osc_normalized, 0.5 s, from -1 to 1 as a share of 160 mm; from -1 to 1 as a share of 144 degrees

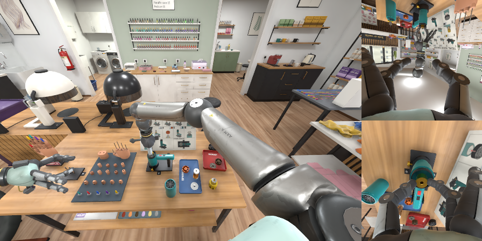R 643 -60 139, -1 -1 -100, 99 -17 -1, 20, tips 0 -20 144, 23 93 137, 0 18 146, -23 89 140. L 584 267 294, 16 -93 -34, 98 17 0, 44, tips 0 31 145, 23 -101 131, 0 -30 147, -23 -101 131. Base. Head -24 36. Camera 137 -32 732, 74 -32 -59, -40 -92 0

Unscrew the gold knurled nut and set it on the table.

[0.001, 0.006, -0.004, 0.001, 0.004, 0.301, 0.93, 0.000, 0.000, 0.000, 0.000, -0.063, 0.034, 0.000, 0.000, 0.000, 0.000, -0.009, 0.007, 0.000, 0.000, 0.000, 0.000, 0.000, 0.000, 0.30, 0.000, 0.000, 0.000, 0.000, 0.000, 0.000, 0.000, 0.000, 0.000, 0.000, 0.000, 0.000, 0.000, 0.000, 0.000, 0.000, 0.000]
